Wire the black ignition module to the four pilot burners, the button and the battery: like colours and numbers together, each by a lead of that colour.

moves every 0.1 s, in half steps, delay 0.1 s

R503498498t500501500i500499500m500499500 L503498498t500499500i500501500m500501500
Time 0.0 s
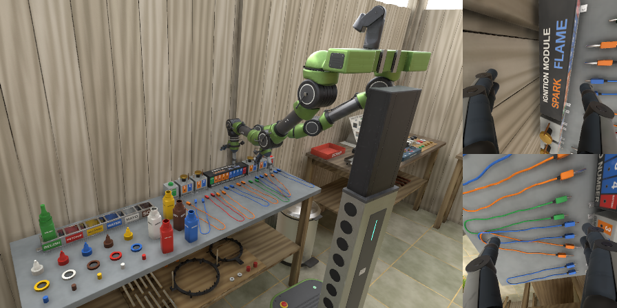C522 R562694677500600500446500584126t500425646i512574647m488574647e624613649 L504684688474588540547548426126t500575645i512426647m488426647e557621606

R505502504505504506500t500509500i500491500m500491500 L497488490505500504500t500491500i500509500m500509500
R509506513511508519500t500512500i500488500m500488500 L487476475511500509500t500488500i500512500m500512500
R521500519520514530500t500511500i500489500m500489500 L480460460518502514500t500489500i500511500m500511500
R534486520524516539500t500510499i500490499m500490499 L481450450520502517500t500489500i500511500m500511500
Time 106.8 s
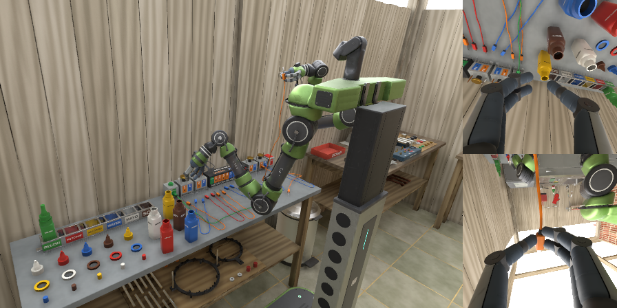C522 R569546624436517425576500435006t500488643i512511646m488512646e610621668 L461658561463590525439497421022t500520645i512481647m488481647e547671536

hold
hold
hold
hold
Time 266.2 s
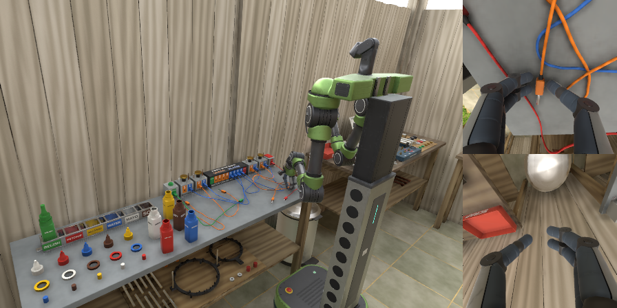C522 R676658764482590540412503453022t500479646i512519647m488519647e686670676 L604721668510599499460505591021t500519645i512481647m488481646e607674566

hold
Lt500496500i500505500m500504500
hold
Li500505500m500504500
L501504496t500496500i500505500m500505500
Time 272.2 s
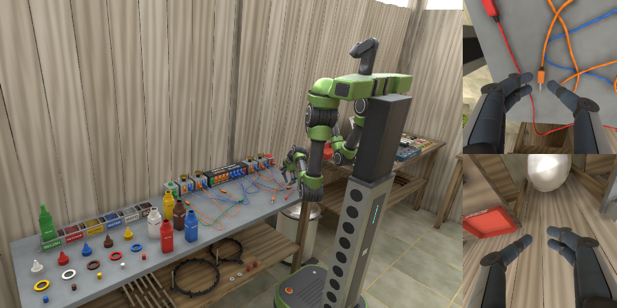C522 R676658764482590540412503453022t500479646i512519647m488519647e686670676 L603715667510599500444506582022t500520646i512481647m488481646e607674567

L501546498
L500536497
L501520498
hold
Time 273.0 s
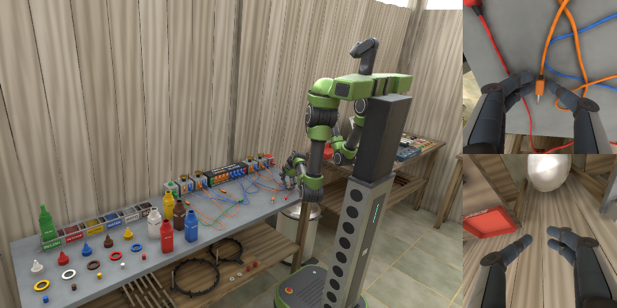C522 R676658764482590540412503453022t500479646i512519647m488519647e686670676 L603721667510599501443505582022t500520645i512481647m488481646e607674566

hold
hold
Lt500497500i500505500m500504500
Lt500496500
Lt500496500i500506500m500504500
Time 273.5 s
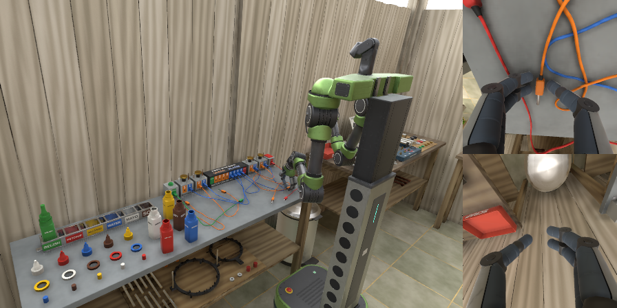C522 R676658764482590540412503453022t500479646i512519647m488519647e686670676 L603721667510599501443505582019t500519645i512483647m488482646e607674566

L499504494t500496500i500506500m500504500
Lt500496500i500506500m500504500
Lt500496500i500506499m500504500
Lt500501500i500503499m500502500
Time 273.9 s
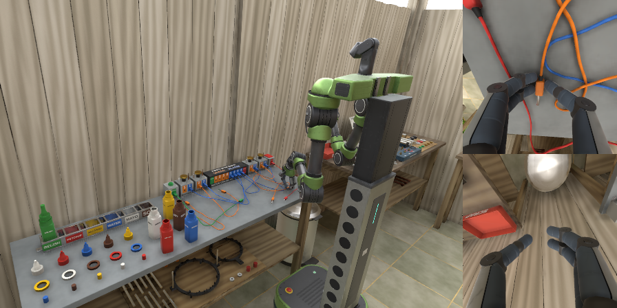C522 R676658764482590540412503453022t500479646i512519647m488519647e686670676 L602721667510599501443505582011t500515645i512488647m488486647e607674566

Lt500491496i500508497m500507497
Lt500481491i500515493m500514494
Lt500474486i500520490m500520491
L497502495i500520490m500519491
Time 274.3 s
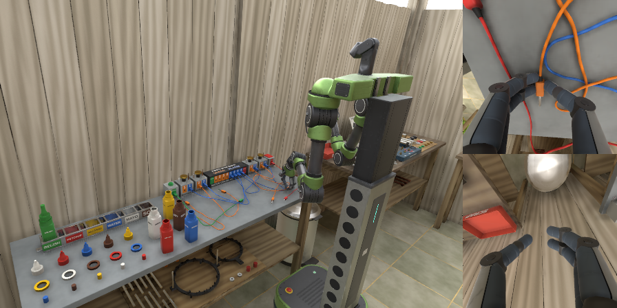C522 R676658764482590540412503453022t500479646i512519647m488519647e686670676 L602721667510599501443505582006t500513644i512490646m488488646e607674566

L484498487
L470492476
L464472471
L467452474
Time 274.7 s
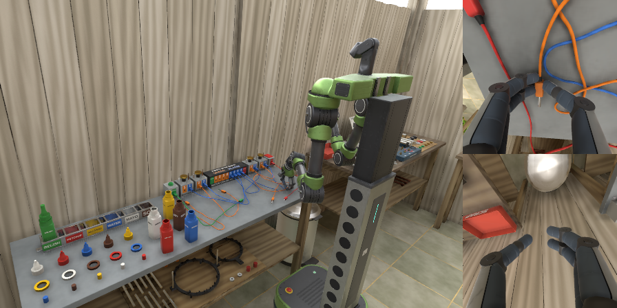C522 R676658764482590540412503453022t500479646i512519647m488519647e686670676 L599721664510599500443506582005t500512643i512490646m488488646e608673563

L477444481
L486452489
L495472493
L497486497
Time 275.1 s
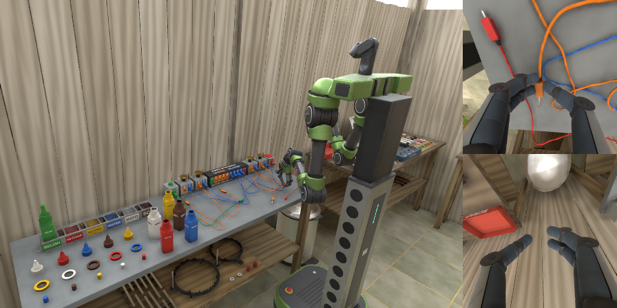C522 R676658764482590540412503453022t500479646i512519647m488519647e686670676 L595712662510599501443505582005t500512643i512490646m488488646e609673563

hold
hold
hold
L483484499
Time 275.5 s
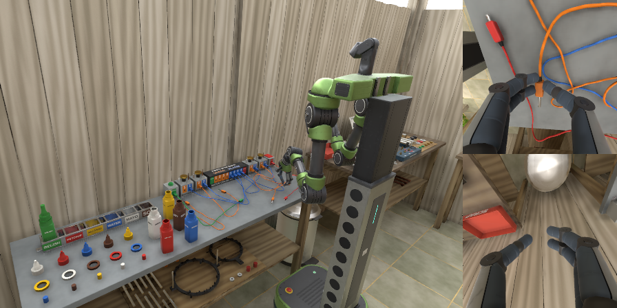C522 R676658764482590540412503453022t500479646i512519647m488519647e686670676 L595712662510599501443505582005t500512643i512490646m488488646e609673563

L462470500500496500500
L428464501495480496500
L401470502491462492500
L379482503489440488500
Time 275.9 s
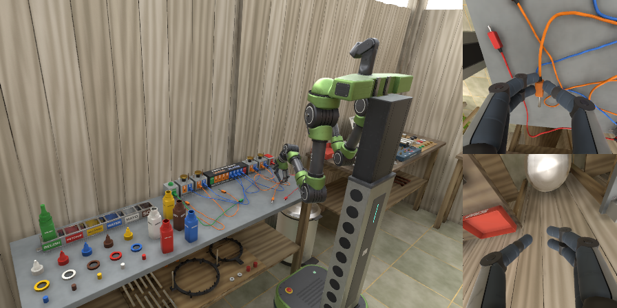C522 R676658764482590540412503453022t500479646i512519647m488519647e686670676 L585707662512599500435508576005t500512643i512490646m488488646e610674569

L369490502487426484500
L365498501488418483500
L364500500488416480500
L364500500491416480500
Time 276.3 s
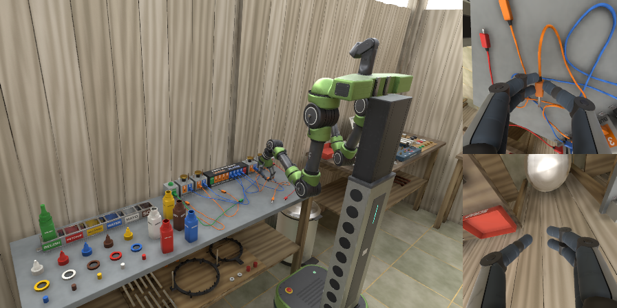C522 R676658764482590540412503453022t500479646i512519647m488519647e686670676 L562706663524597501410522538005t500512643i512490646m488488646e604675584

L364500500495416478500
L365500499499416479500
L365500499502416478500
L366500497504416480500
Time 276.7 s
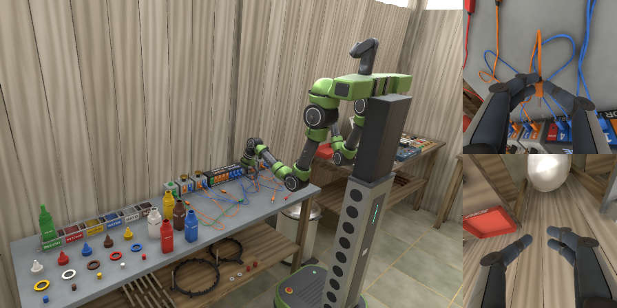C522 R676658764482590540412503453022t500479646i512519647m488519647e686670676 L538706663534593514407536489005t500512643i512490646m488488646e591672596

L369502500505418481500
L391516504505434484500
L414532510506452489500
L447542514504474495500
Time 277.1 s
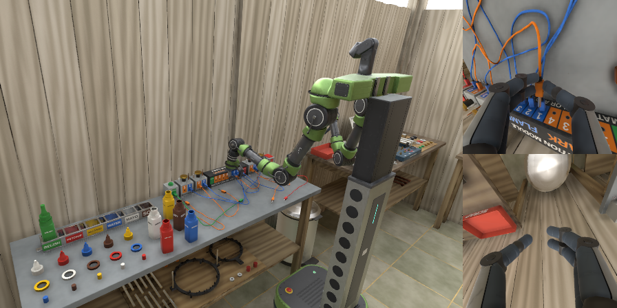C522 R676658764482590540412503453022t500479646i512519647m488519647e686670676 L516710665534588533425547453005t500512643i512490646m488488646e578667602

L470540515501488498500
L490526510
hold
hold
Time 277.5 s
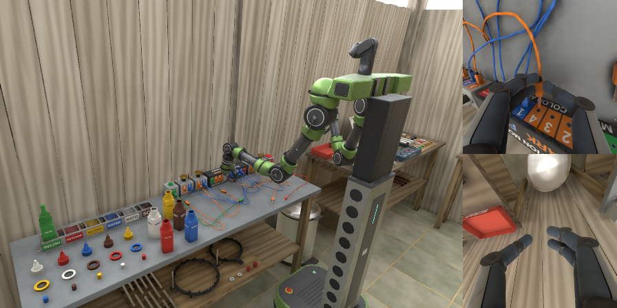C522 R676658764482590540412503453022t500479646i512519647m488519647e686670675 L514714667534588534427547450005t500512643i512490646m488488646e576666603

hold
L495498509
L491498518
L484498523
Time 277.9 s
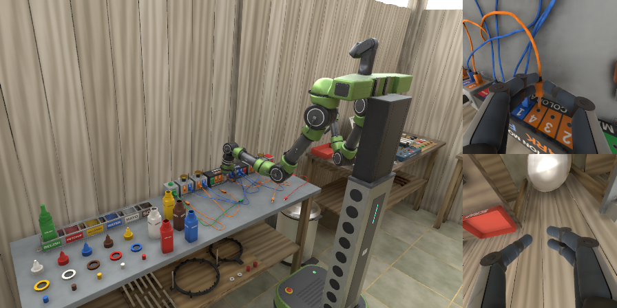C522 R676658764482590540412503453022t500479646i512519647m488519647e686670675 L513714668533588534427547451005t500512643i512490646m488488646e575665605

L485500521
L489498514
hold
hold
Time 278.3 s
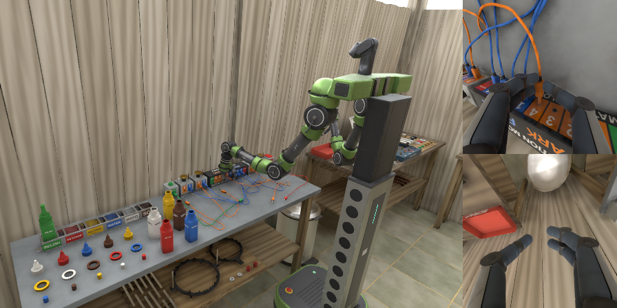C522 R676658764482590540412503453022t500479646i512519647m488519647e686670676 L511714671534588534427547451005t500512643i512490646m488488646e572663607

hold
L494500508
L487500516
L481498523
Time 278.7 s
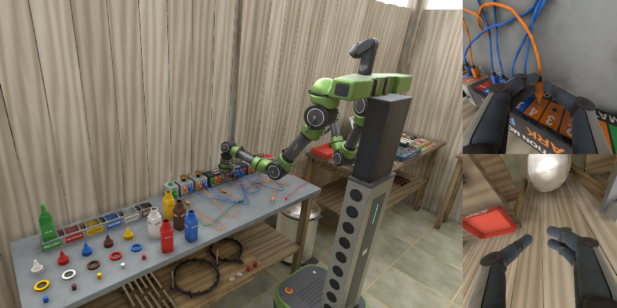C522 R676658764482590540412503453022t500479646i512519647m488519647e686670675 L510714672534588534427547451005t500512643i512490646m488488646e571663608

L479498526
L477498528
L477498528
L484500520
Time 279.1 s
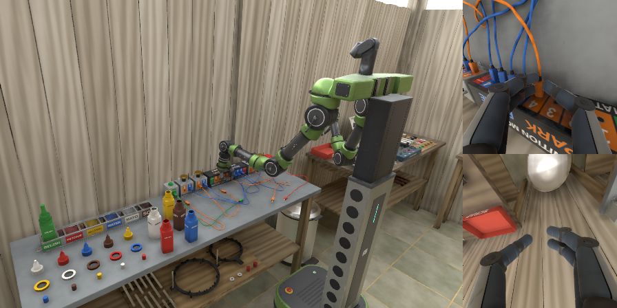C522 R676658764482590540412503453022t500479646i512519647m488519647e686670676 L507714675534588533427547451005t500511643i512490646m488487646e568660611

L489498514
L496498505
L503500497
L504500495
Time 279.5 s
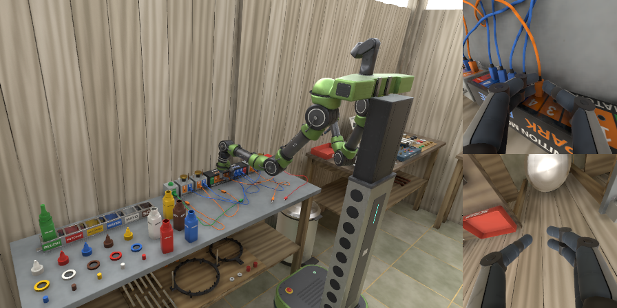C522 R676658764482590540412503453022t500479646i512519647m488519647e686670676 L507714675534588534427547451005t500511643i512490646m488487646e568660611

hold
hold
hold
Lt500481490i500517492m500518492
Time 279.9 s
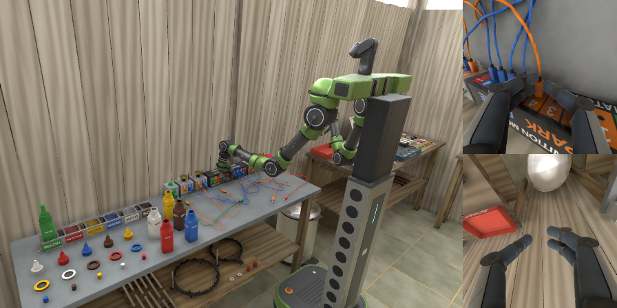C522 R676658764482590540412503454022t500479646i512519647m488519647e686670676 L508714675534588534427547451005t500511643i512490646m488487646e569661610

Lt500491496i500507496m500508496
Lt500504502i500495500m500498500
Lt500508503i500491501m500494501
Lt500509503i500490501m500494501
Lt500507501m500495500
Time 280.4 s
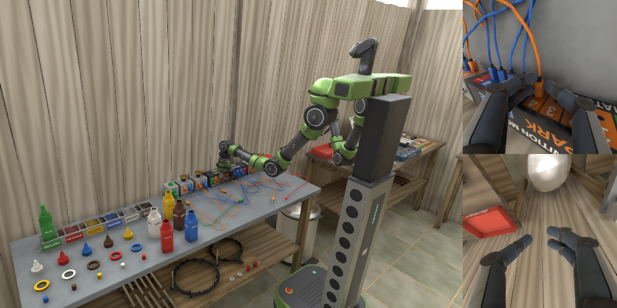C522 R676658764482590540412503453022t500479646i512519647m488519647e686670676 L508714675534588534427547451015t500517645i512485646m488484647e569661610

Lt500503500i500498500m500497500
Lt500500499
L501492493t500499500
L497482487
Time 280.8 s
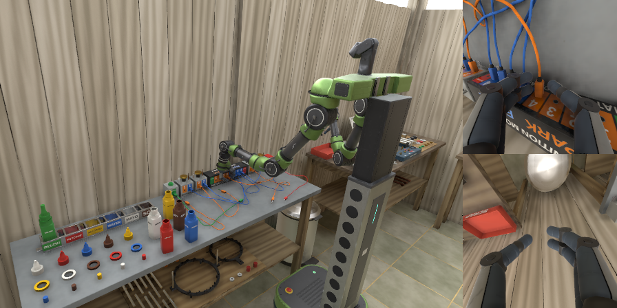C522 R676658764482590540412503453022t500479646i512519647m488519647e686670675 L508714675534588534427547451023t500521645i512480647m488481646e569661610

L498468480
L500456474m500501500
L503454474
L506460479
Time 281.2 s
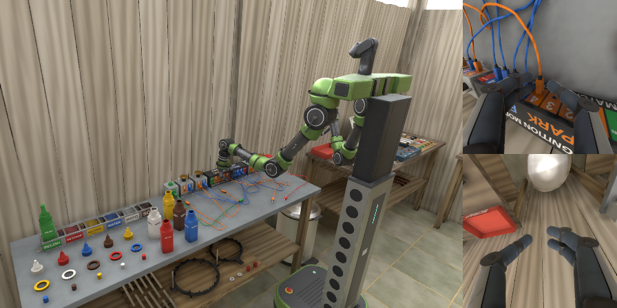C522 R676658764482590540412503453022t500479646i512519647m488519647e686670675 L507708672533588534427547451022t500520646i512481647m488481647e569662608

L507472488
L505486494
hold
hold
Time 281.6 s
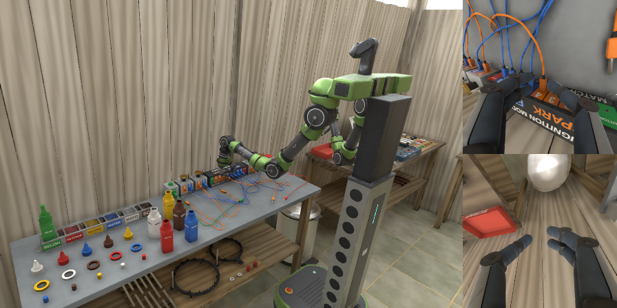C522 R676658764482590540412503453022t500479646i512519647m488519647e686670676 L508704670533588534427547451022t500520646i512481647m488481647e570662607

hold
R501490498e499492502 L501490498e499490502
R503478497e499478502 L501476498e499478502
R501460498e499462502 L501460498e499462502
R503446497e498452506 L501446498e497452503
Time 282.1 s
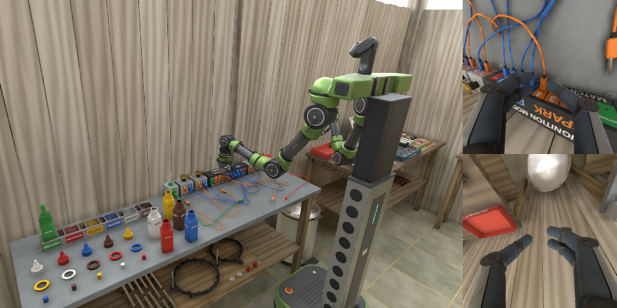C522 R676656764482590540412503453022t500479646i512519647m488519647e686667676 L508702670534588534427547451022t500520646i512481647m488481647e570659607

R501438498e497446507 L501440498e497448503
R501440498e497446507 L501440498e497446503
R501444498e497448503 L501444498e499446502
R500446497e499448502 L501444498e499446502
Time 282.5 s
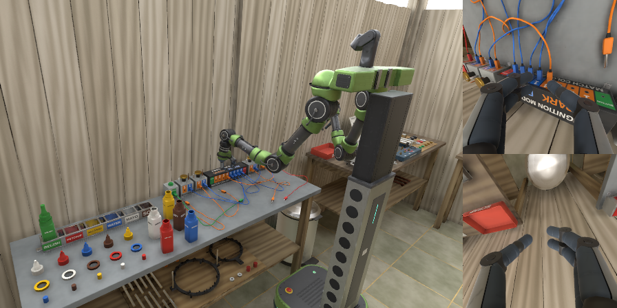C522 R676646764482590540412503453022t500479646i512519647m488519647e686658677 L508692670533588534427547451022t500520646i512481647m488481647e570650608

R500448497e498448499 L501448498e499446502
R501446498e499448502 L500446497e499446502
R503450497e500448500 L500448497e499448502
R503450497e500450500 L501448498e499448502
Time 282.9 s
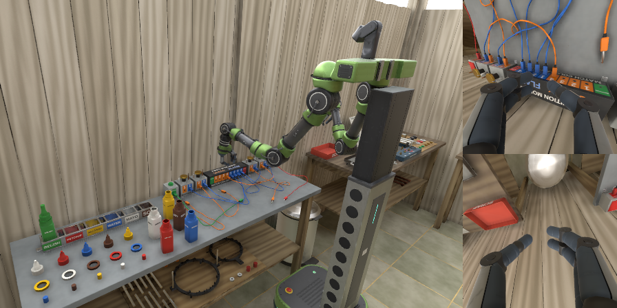C522 R676636764482590540412503453022t500479646i512519647m488519647e686649677 L508683670533588534427547451022t500520646i512481647m488481647e570641608

R503454497e500450497 L501452498e499448502
R501462498e502454491 L501464498e500450500
R501478498e501470493 L501480498
L503492497
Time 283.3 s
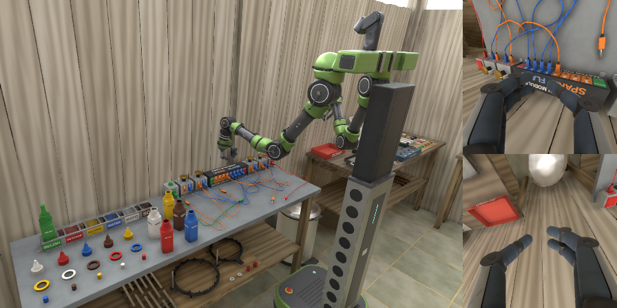C522 R676629764482590540412503453022t500479646i512519647m488519647e686641675 L508675670534588534427547451022t500520646i512481647m488481647e570633608

hold
hold
hold
hold
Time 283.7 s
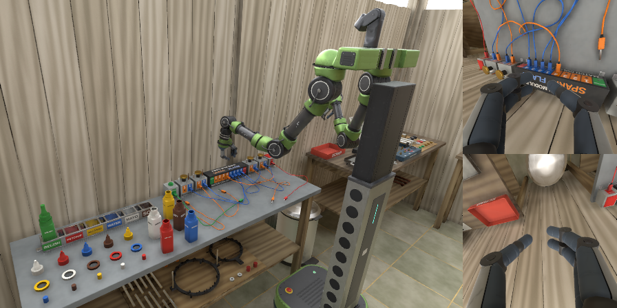C522 R676629764482590540412503453022t500479646i512519647m488519647e686641675 L508675670534588534427547451022t500520646i512481647m488481647e570633607

B500501500
B500508500
B500521500
B500536500
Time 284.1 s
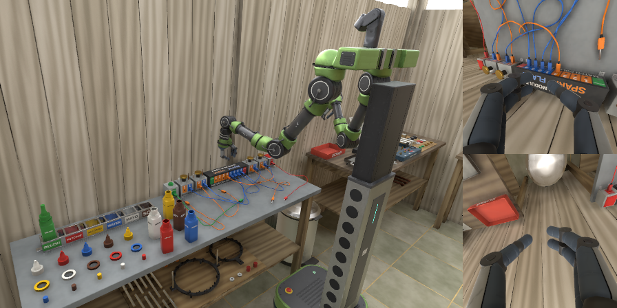C522 R675629763481590540412502453022t500479646i512519647m488519647e683641673 L507674668533588534427546450022t500520646i512481647m488481647e567633605

B500547500
B499552500
B499550500
B500541500
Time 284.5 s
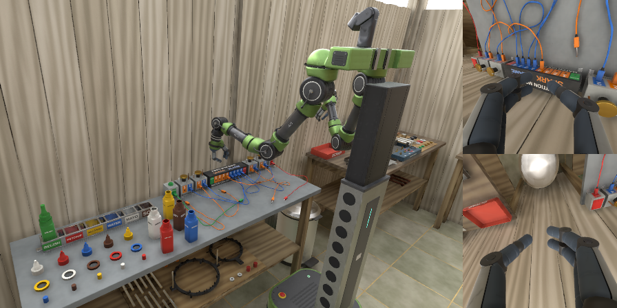C522 R658628750482590540412503453022t500479646i512519647m488519647e667641660 L490675655534588534427547451022t500520646i512481647m488481647e551633592

B500527500
B500511500
hold
hold
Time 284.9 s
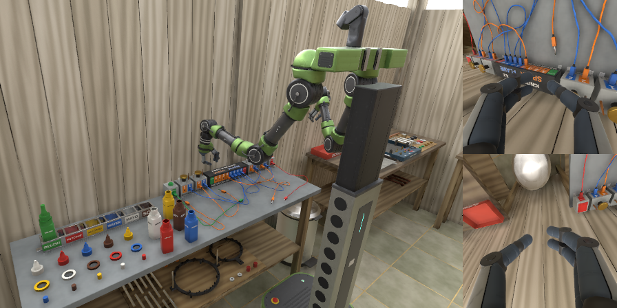C522 R650628743482590540412503454022t500479646i512519647m488519647e662641656 L483675649534588534427547451022t500520646i512481647m488481647e546633587

hold
L493500492
hold
hold
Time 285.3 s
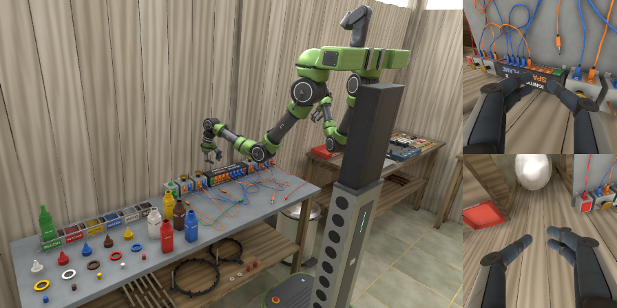C522 R653629745481590540412502453022t500479646i512519647m488519647e662641656 L485674651533588534427547451022t500520646i512481647m488481647e546633588

hold
hold
hold
hold
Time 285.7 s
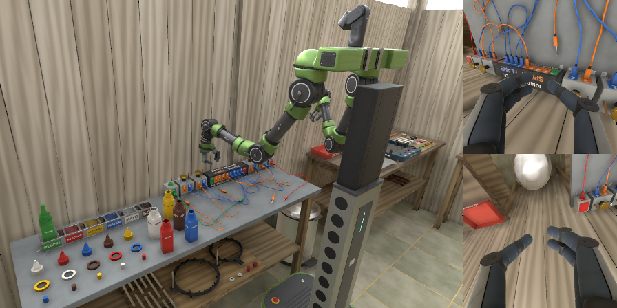C522 R651628744482590540412503453022t500479646i512519647m488519647e662641655 L483675650534588534427547451022t500520646i512481647m488481647e545633587

hold
hold
L516504493499488502500
L540512489497472503500
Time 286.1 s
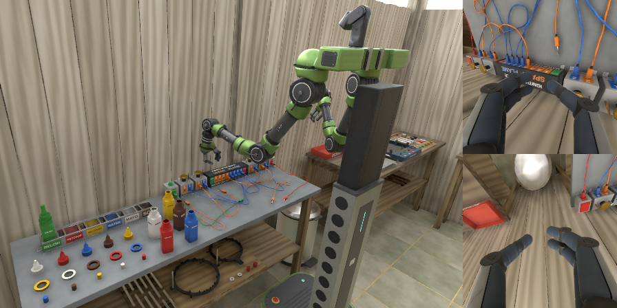C522 R652629744482590540412503453022t500479646i512519647m488519647e662641656 L484675650533588534427547450022t500520646i512481647m488481647e546633587

L575522484493450505500
L599528480492434507500
L620534476496422512500
L628538472505418517500
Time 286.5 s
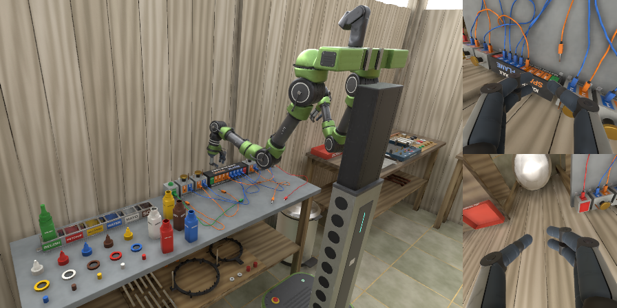C522 R652629744482590540412503453022t500479646i512519647m488519647e662641656 L496679648519590539444543429022t500520646i512481647m488481647e561640580

L632542470515416517500
L630542469521416512500
L625540470523416500500
L618538472524416489500
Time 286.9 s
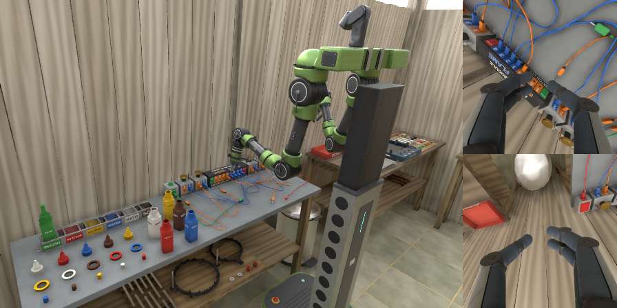C522 R652629744482590540412503454022t500479646i512519647m488519647e662641656 L519686643488587548481545413022t500520646i512481647m488481647e581645561

L610536476522416479500
L603534478520416472500
L597532478515418466500
L593530480510420459500
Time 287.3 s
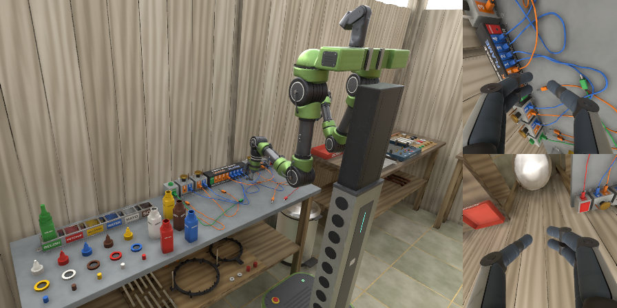C522 R652629744482590540412503453022t500479646i512519647m488519647e662641656 L538692639472583548530555422022t500520646i512481647m488481647e588644548

L592530482502422456500
L591528483495422455500
L595530484485424455500
L597530486477428456500
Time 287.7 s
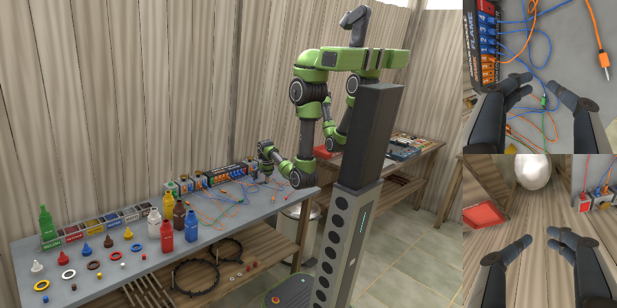C522 R652629744482590540412503453022t500479646i512519647m488519647e662641656 L554698635473590535574543449022t500520646i512481647m488481647e588644545

L594530486470438458500
L585528487468448464500
L564520490472464475500
L542512496480478484500
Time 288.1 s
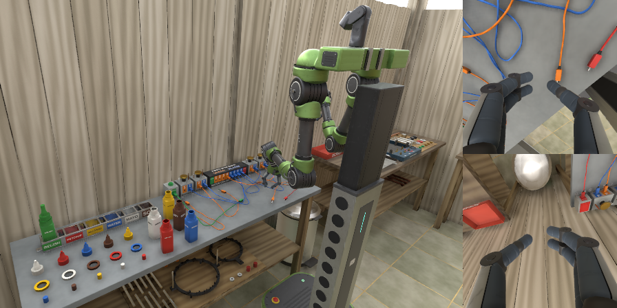C522 R652629744482590540412503453022t500479646i512519647m488519647e662641656 L570703632486598511596516475022t500520646i512481647m488481647e586645548

L521506496
L510502498
L503500500500498500500
L501498498
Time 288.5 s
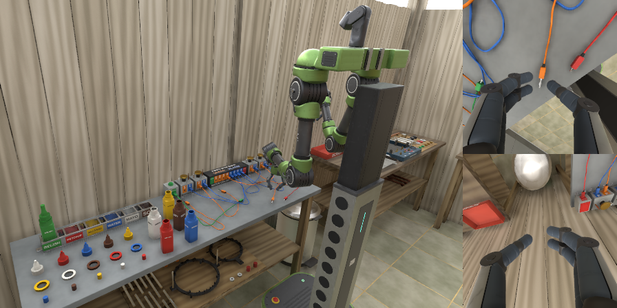C522 R652629744482590540412503453022t500479646i512519647m488519647e662641656 L574704632490599503598510481022t500520646i512481647m488481647e585645550

hold
hold
L498516499497502497500
L497534500493506497500
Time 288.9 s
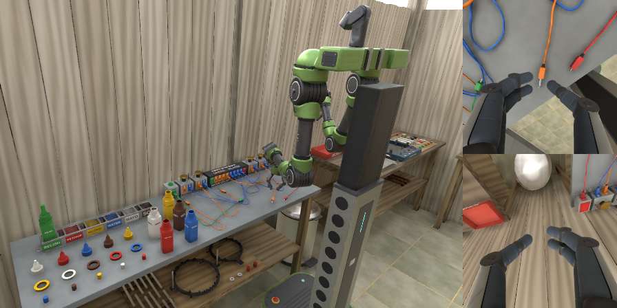C522 R652629744482590540412503453022t500479646i512519647m488519647e662641656 L574705632490599503598510481022t500520646i512481647m488481647e585645550

L496552499488508496500
L496560499487510497500
L497560500487508497500
L500554500490506500500
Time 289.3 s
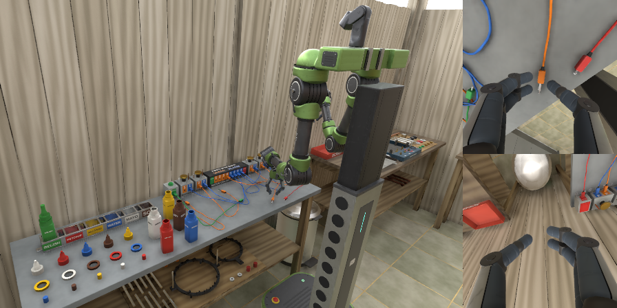C522 R652629744482590540412503453022t500479646i512519647m488519647e662641656 L574716632493600495597506475022t500520646i512481647m488481647e583645556

L501544498
L501534496498502499500
L500520497
hold
